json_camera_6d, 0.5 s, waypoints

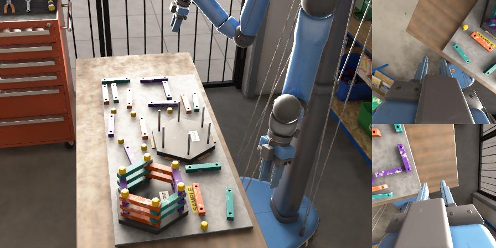R -52 -442 2017, -30 67 68, -17 -74 65, 32. L 238 161 1273, -14 91 39, -56 -40 72, 32. Base. Camera 2020, 4 -78 -62
{"right": {"position": [-0.052, -0.442, 2.017], "rotation": [-0.939, -0.084, -0.333, -0.166, -0.738, 0.654], "gripper": 0.032}, "left": {"position": [0.238, 0.161, 1.273], "rotation": [-0.813, 0.118, -0.570, -0.565, -0.399, 0.723], "gripper": 0.032}, "base": [0.000, 0.000, 0.000]}

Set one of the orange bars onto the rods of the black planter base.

{"right": {"position": [-0.051, -0.442, 2.017], "rotation": [-0.939, -0.085, -0.334, -0.166, -0.738, 0.654], "gripper": 0.032}, "left": {"position": [0.150, 0.178, 1.356], "rotation": [-0.446, 0.434, -0.783, -0.895, -0.240, 0.377], "gripper": 0.032}, "base": [0.000, 0.000, 0.000]}
